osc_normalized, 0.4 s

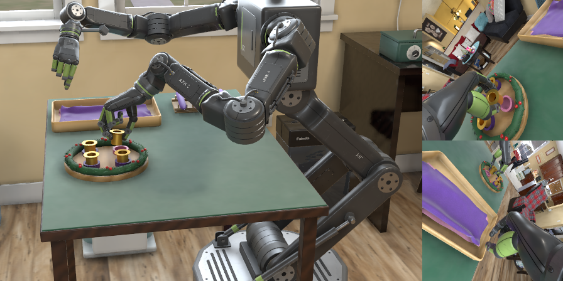R 622 -178 100, 24 1 -97, -1 100 0, 5, tips 15 32 124, 16 61 125, 6 44 74, -10 40 66, -22 39 60. L 498 192 66, 14 10 -98, -97 18 -12, 20, tips 15 -28 124, 24 -64 125, 6 -62 125, -10 -43 56, -22 -42 51. Base. Camera 594 1853 720, -19 -91 -38, -98 20 1

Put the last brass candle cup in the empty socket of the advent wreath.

[0.000, 0.000, 0.000, 0.000, 0.000, 0.000, 0.89, 0.000, 0.000, 0.000, 0.000, 0.000, 0.000, 0.000, 0.000, 0.000, 0.000, 0.000, 0.000, 0.000, 0.000, 0.000, -0.007, -0.003, -0.009, 0.000, 0.000, 0.000, 0.89, -0.012, 0.053, 0.025, 0.002, -0.036, 0.014, 0.001, -0.034, 0.013, 0.000, 0.000, 0.000, 0.000, 0.000, 0.000, 0.000, 0.000, 0.000]
